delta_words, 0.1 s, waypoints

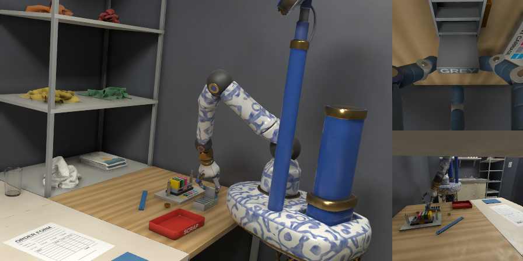R 140 606 1828, 27 87 42, -50 -25 83, 47, tips 0 -34 146, 30 18 147, -22 13 144. Base. Camera 687, 2 19 98, 99 -10 0

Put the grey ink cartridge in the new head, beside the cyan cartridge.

R right 1 down 15 close 14t500506498i493490497m499501500 B500500500
